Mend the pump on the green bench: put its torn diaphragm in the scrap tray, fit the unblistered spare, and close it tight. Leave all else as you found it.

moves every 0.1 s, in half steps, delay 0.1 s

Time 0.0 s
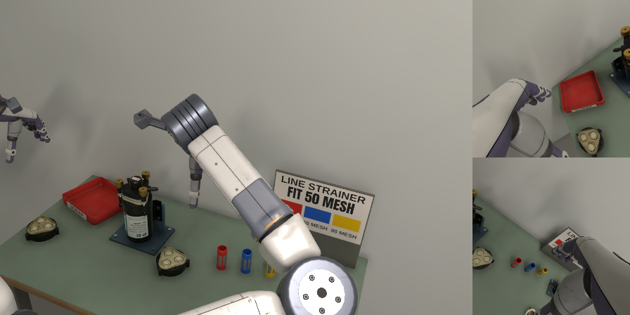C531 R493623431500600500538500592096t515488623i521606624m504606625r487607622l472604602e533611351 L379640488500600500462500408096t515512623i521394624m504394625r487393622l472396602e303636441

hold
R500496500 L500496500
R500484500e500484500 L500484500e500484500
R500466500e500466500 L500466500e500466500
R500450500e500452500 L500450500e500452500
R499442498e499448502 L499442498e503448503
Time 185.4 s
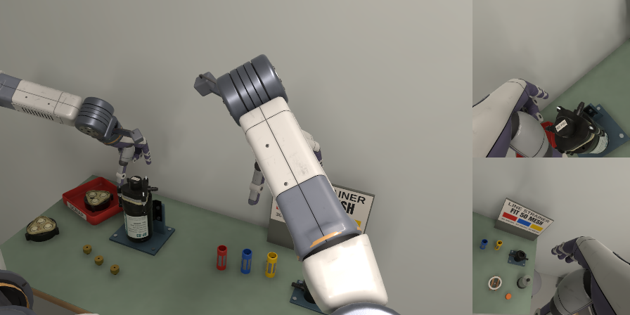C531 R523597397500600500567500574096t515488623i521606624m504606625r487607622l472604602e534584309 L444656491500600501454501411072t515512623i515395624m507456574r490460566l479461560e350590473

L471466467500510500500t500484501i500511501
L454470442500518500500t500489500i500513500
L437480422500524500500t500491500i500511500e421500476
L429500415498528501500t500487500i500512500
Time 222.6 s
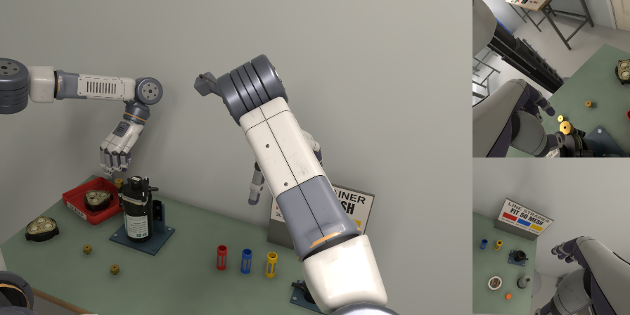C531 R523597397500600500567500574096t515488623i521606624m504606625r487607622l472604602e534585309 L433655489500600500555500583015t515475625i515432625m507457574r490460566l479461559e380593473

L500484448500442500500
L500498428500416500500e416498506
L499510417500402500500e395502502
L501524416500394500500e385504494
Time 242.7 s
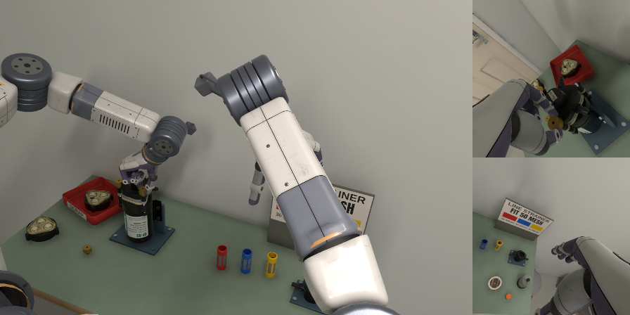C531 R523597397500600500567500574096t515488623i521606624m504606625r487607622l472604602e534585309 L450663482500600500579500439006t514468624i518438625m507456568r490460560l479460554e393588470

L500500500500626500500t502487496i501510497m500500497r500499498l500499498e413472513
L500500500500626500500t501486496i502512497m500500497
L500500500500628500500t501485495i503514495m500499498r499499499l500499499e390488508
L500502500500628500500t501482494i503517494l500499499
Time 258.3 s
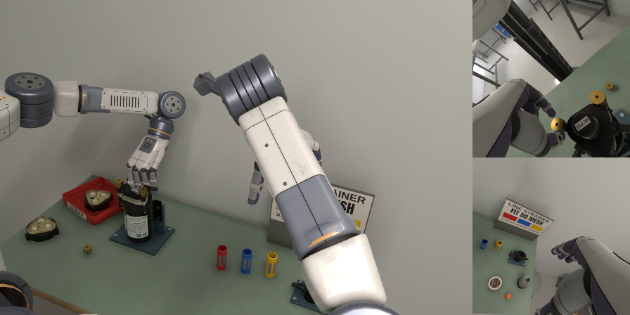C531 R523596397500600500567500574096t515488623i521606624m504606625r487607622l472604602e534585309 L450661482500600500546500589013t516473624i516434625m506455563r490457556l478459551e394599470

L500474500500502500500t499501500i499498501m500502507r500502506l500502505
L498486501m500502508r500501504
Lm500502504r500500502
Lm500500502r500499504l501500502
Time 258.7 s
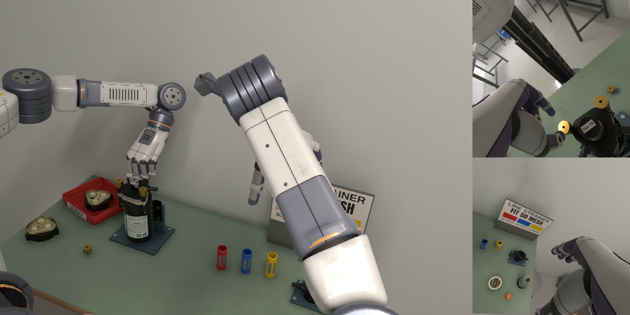C531 R523597397500600500567500574096t515488623i521606624m504606625r487607622l472604602e534585309 L450656482500600500548500588014t516474624i515432626m506457570r490460561l478461555e393597471

Lm500499502
Lm500499502l501500502
L497494500500498500500r500500502l500500502
L490484497500492500500m500499502r500501501
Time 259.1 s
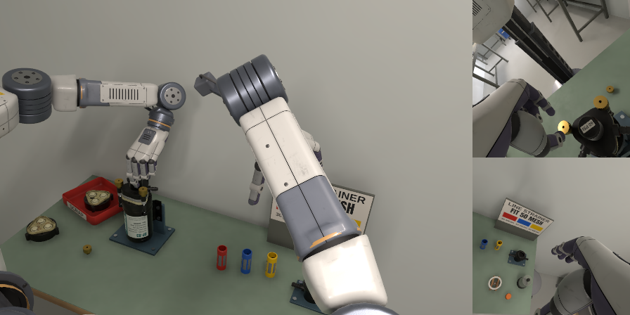C531 R523597397500600500567500574096t515488623i521606624m504606625r487607622l472604602e534585309 L450656482500600500547500588015t516474624i515431626m507457572r490459565l479461558e393597471

L475478496500474500500r500501501l500500501
L447484491500442500500e398486522
L422496487500416500500
L408504485500398500500
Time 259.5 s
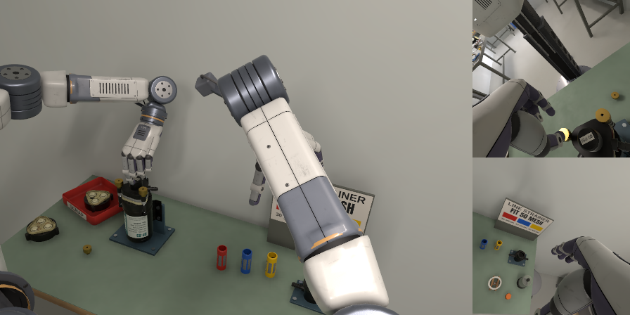C531 R524597397500600500567500574096t515488623i521606624m504606625r487607622l472604602e534585309 L446653481500600500531500595015t515474624i515432626m507456574r490460566l478461559e384595473

L407514483499392498500e313506494
L411530483499390498500e314512474
L421550483499390498500e329516458
L435568485500390500500
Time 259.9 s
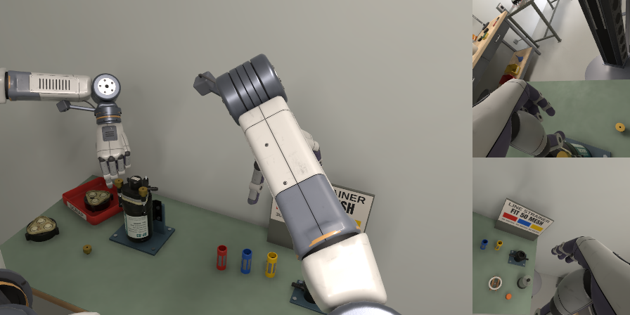C531 R523596398500600500567500574096t515488623i521606624m504606625r487607622l472604602e534584309 L428655478500600501462499592015t515474624i515432626m507456574r490460566l478461559e348596473

L449578490500390500500
L458586493500392500500
L468584493499398498500
L479572495500416497500
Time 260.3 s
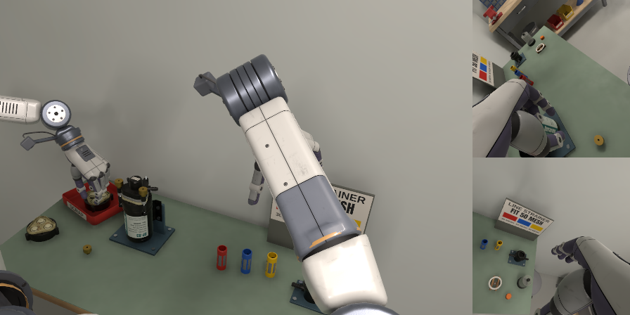C531 R523597397500600500567500574096t515488623i521606624m504606625r487607622l472604602e534585309 L417670476499600500409499542015t515474624i515432626m507456574r490460566l478461559e323600462

L488560497502430499500
L492554499500438500500
L492552499500440500500
L490552500500442500500
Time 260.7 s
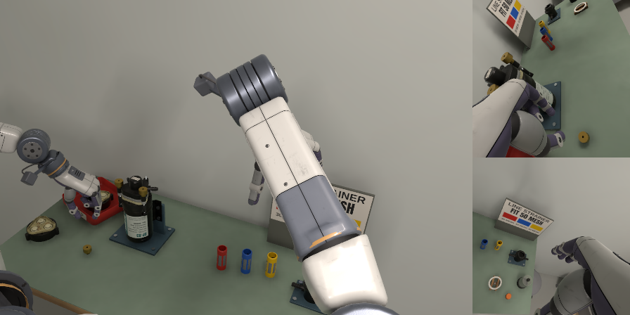C531 R523597397500600500567500574096t515488623i521606624m504606625r487607622l472604602e534585309 L413683475500600500400500491015t515474624i515432626m507456574r490460566l478461559e316602458

L490550497500442500500
Re500500500 L492548499502444499500e507528503
L496540501502450499500e510532503
L497532502502460499500
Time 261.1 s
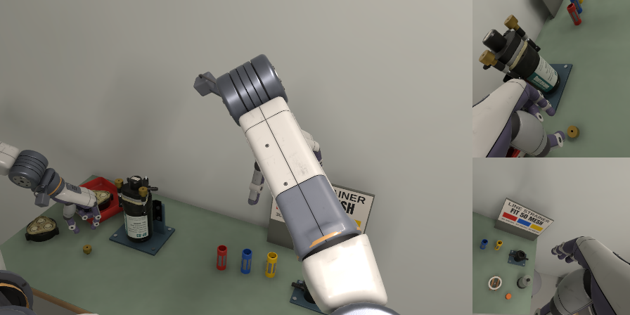C531 R523597397500600500567500574096t515488623i521606624m504606625r487607622l472604602e534585309 L411693474500600499411499455015t515474624i515432626m507456574r490460566l478461559e317606458

L498516501502478499500
L498506501
hold
hold
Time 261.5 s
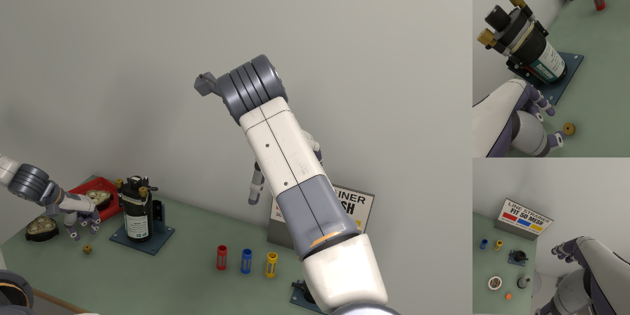C531 R523597397500600500567500574096t515488623i521606624m504606625r487607622l472604602e534584309 L411697475500600500421500439015t515474624i515432626m507456574r490460566l478461559e318609458

hold
hold
L500502500
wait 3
L500516500500498500500
L500532500
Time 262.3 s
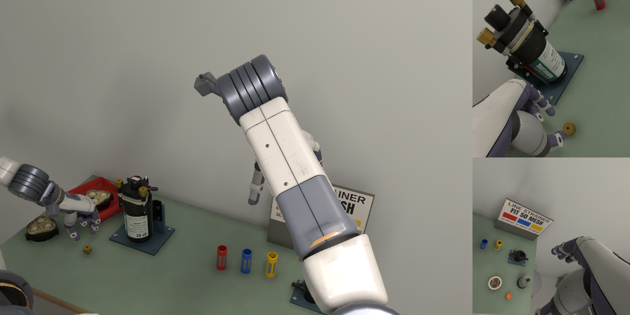C531 R523597397500600500567500574096t515488623i521606624m504606625r487607622l472604602e534584309 L411697475500600500420500439015t515474624i515432626m507456574r490460566l478461559e318609459

L500544497
L500546500
L500544500
L500536500t499495500i500506500
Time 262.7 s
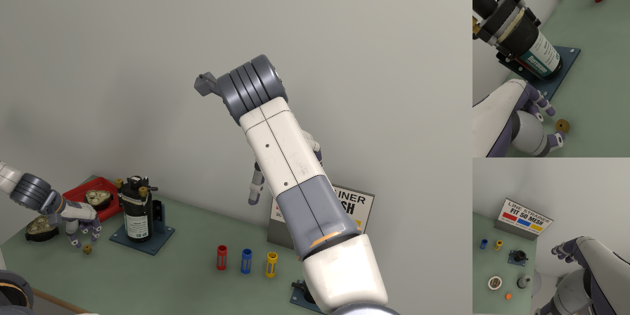C531 R523597397500600500567500574096t515488623i521606624m504606625r487607622l472604602e534584309 L411704474500600500421500439015t515474624i515432626m507456574r490460566l478461559e321612460

L500522500500498500500
L500508500500496500500t500495500
Lt501495499i501506498
Lt501488497i502513496m500500497r500500497l501500498
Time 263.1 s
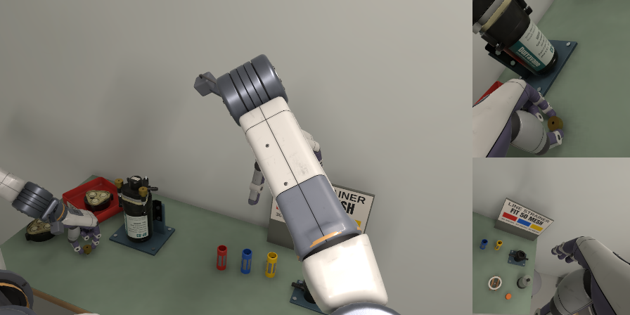C531 R523597397500600500567500574096t515488623i521606624m504606625r487607622l472604602e534584309 L411710475500600500422500438009t515470625i515436626m507456574r490460566l478461559e322615460

Lt502484495i503517494
Li502515495m500500497r500500497l501500497
Lm500500497r500500497
L500490500t501487496i502514496m500500497r500500497l500500498
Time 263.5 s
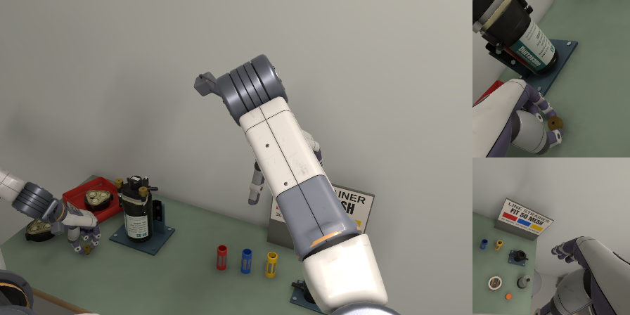C531 R523597397500600500567500574096t515488623i521606624m504606625r487607622l472604602e534584309 L411710474500600500422500437007t515469624i515438625m507456571r490460563l479461557e322615460

L500474500i502513496m500500497r500500497l500500498
L501446502t501488496m500500497r500500497l500499498
L504420502t501489497i502511497m500500497l500499498
L507402503500478500500t501491497i502510497m500500497r500499497l500499498
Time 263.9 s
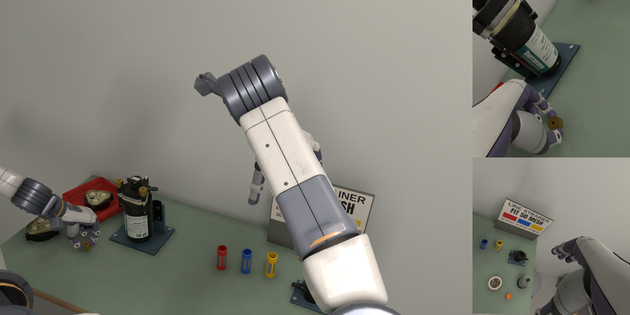C531 R523597397500600500567500574096t515488623i521606624m504606625r487607622l472604602e534584309 L411705475500600500422500437007t515469624i515438625m507456568r490460560l479460554e321613460

L509396506498442501500m500500497l500499498
L513394508498412501500t501491498i501509497e534490523
L518392512500398500500t501489498i501511497m500499498r499499499l500499499
L521392515501392502500t502486496i502513496
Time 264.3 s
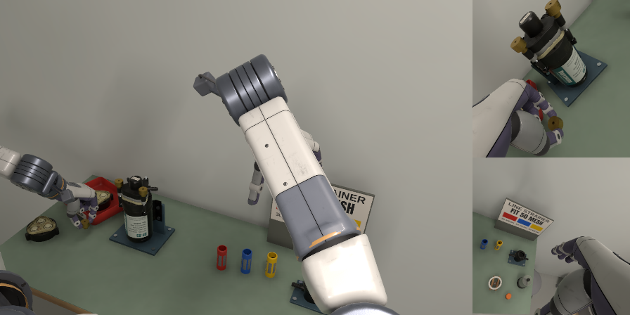C531 R523597397500600500567500574096t515488623i521606624m504606625r487607622l472604602e534584309 L412685475500600499446499416008t515470624i516438625m507456564r490459557l478459552e320609460

L522394516500392503500r500498499
L530396521500392503500t501489497i501511497
L539402526500392503500t501492498i501509497e633474547
L553412533500392503500t501493498i501508498e645432541
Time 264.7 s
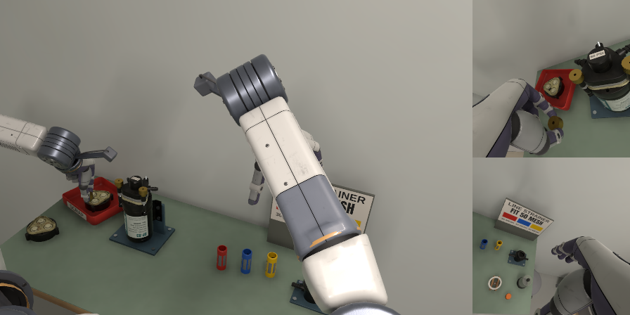C531 R523597397500600500567500574096t515488623i521606624m504606625r487607622l472604602e534584309 L416664479501600499515499401008t515469624i516438626m507455563r490457556l478458551e338609469

Re500500500 L566424544501394502500t501494498i501507498m500500501e648392524
L575442552501394502500i501506498r499500501l501500501e648392507
L578464557501396502500m500501502e648404490
L577486556500404503500t501490497i501510497e644436478
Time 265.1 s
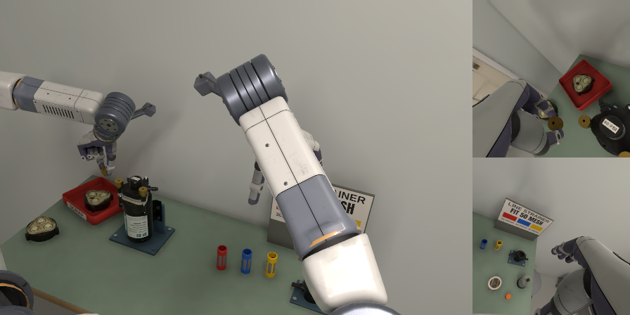C531 R523597397500600500567500574096t515488623i521606624m504606625r487607622l472604602e534584309 L428649487501600499577499436008t515470624i515438625m507455563r490457556l478458551e366592474

L572498552501414502500t501485496i502515495m499500500e635460469
L565506549502420499500t502481494i503519493l500500499e628484465
L555524542502438499500m500499499r500500499e608508465
L542546531502462499500t502483495i503518494e583532472
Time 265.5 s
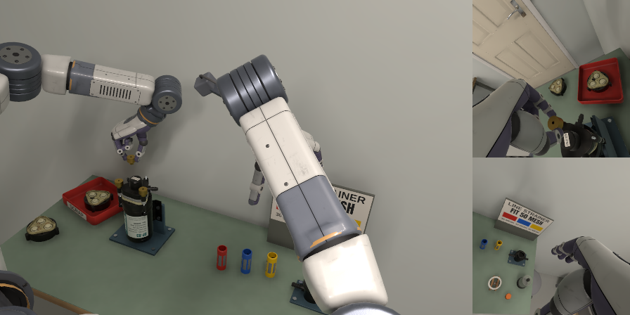C531 R523597397500600500567500574096t515488623i521606624m504606625r487607622l472604602e534585309 L442648497499600499600501492007t515469624i515438625m506455564r490457557l478458552e393583469

L526558519502482499500m500500499
L510554510t502484495i503516495
L501536504t501485495i502515495
Lt501488496i502513496
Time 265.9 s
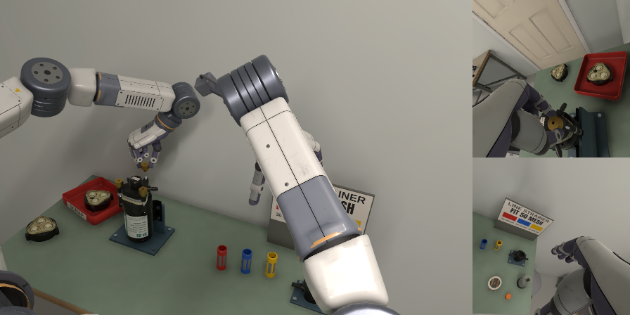C531 R523597397500600500567500574096t515488623i521606624m504606625r487607622l472604602e534585309 L449658501500600500599500511007t515469624i516438625m506455563r490457556l478458551e405590465

Lt501489497i501511497
Lt501490497
Li501510497
L498500501t501491498i501509497
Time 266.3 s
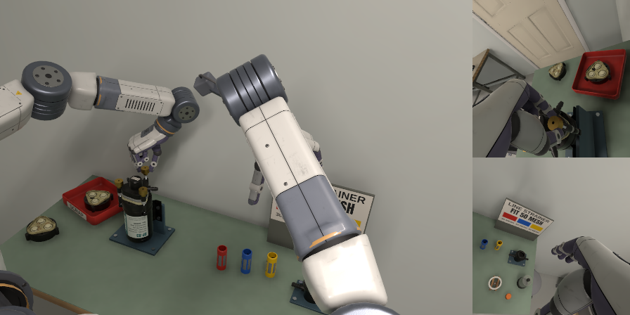C531 R523597397500600500567500574096t515488623i521606624m504606625r487607622l472604602e534585309 L448660501500600500599500510008t515469624i515438626m506455563r490457556l478458551e405591465

L498502501t501492498
L498506501
L500510500t501489497i501510497
L502512499t502488497i502511497
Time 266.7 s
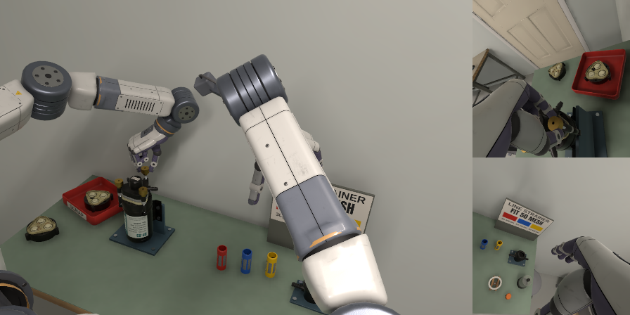C531 R523597397500600500567500574096t515488623i521606624m504606625r487607622l472604602e534585309 L448660501500600500599500510008t515470624i515438625m506455563r490457556l478458551e405591465

L502514499t502487497i502512497
L500514500
L500510500t501490497i502511496
L500506500t501492498i501508498
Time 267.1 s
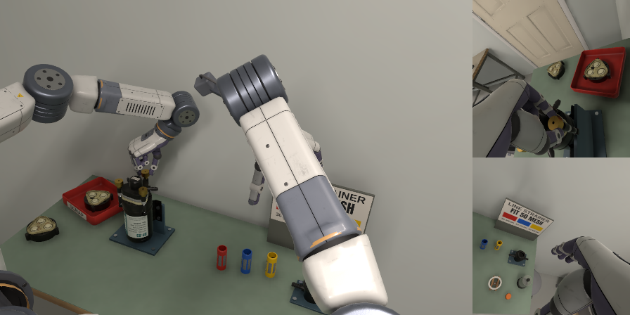C531 R523597397500600500567500574096t515488623i521606624m504606625r487607622l472604602e534585309 L448663501500600500599500510008t515469624i516438626m506455563r490457556l478458551e406593465

Lt500494498i500505498
Li500505499m500500502r500500501l500500501
Lr500500502l501501502
Lt500491498i501507498m500500502
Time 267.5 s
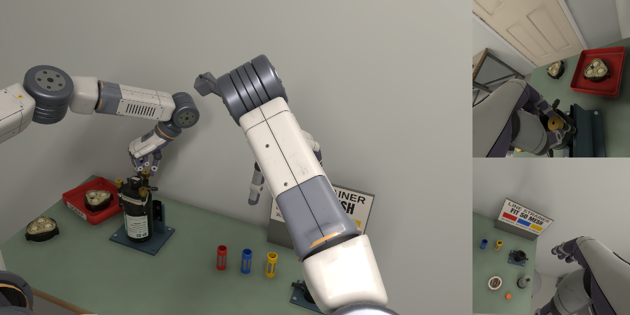C531 R523597397500600500567500574096t515488623i521606624m504606625r487607622l472604602e534585309 L448663501500600500599500510008t515470624i515438625m506455563r490457556l478458551e406593465

L500502500500502500500t501488497i502511497r500501500l501500500
L498502501500534500500m500500499r500500499l500499499
L498502501500580500500r500499498e462456512
L498502501500616500500t500490497i501510497l500500499
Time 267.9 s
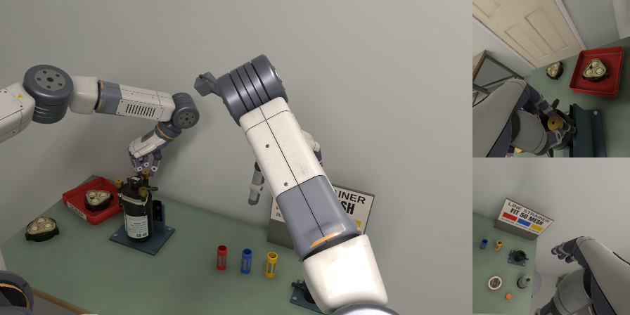C531 R523597397500600500567500574096t515488623i521606624m504606625r487607622l472604602e534585309 L449663501500600500600500504008t515469624i516438626m506455565r490458557l478459552e405592466

L498502501498628501500l500500499
L500502500498628501500t500491498i501509498m500499499e412470524
L500504500500626500500i501509497
L500502500499626498500e385504526
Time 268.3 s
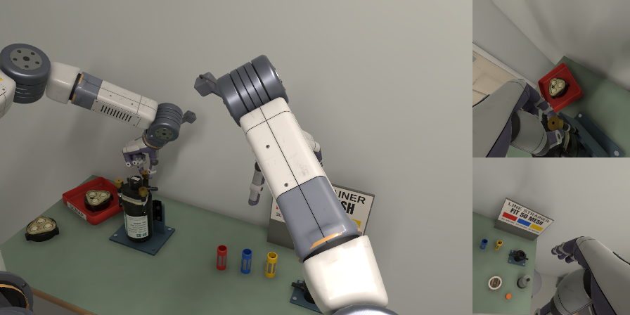C531 R523597397500600500567500574096t515488623i521606624m504606625r487607622l472604602e534585309 L448663501500600500571500430008t515470624i515438626m506455563r490457556l478458551e392583469

L500502500499626498500t500492498i501508498
L500502500499626498500t500491498i501509498
L500502500500626500500
L500504500502616499500t500492498
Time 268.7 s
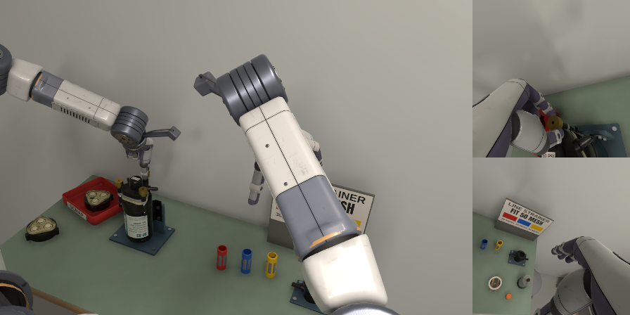C531 R523597397500600500567500574096t515488623i521606624m504606625r487607622l472604602e534585309 L449663501500600499493499400008t515469624i515437626m506455563r490457556l478458551e370584473

L500504500500604497500t500495499i501508498
L500504500499592498500t500497499i501506498m500501502r500501501l501500501
L498504501497580500500t501498500i501505499m500501503r500501502l501501502
L498502501499572498500t501499500i501504499m500501504r500501503l501501503
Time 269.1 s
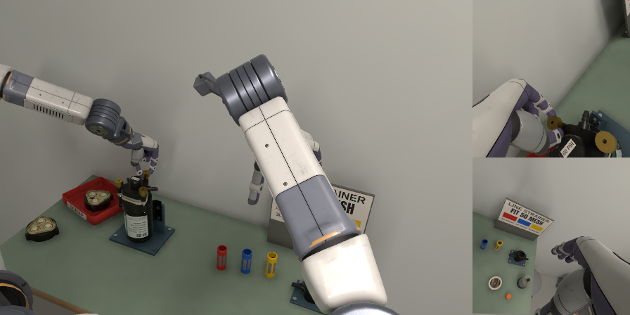C531 R523597397500600500567500574096t515488623i521606624m504606625r487607622l472604602e534585309 L449663501499600500428500430008t515469624i515437626m507455563r490457556l478458551e354586473

L501502502499568498500t501495499i501508498r500501503
L501502502499566498500t500495499i501507498r500500501e487544502
L501502502500570500500t500496499e494568505
L498502501500576500500
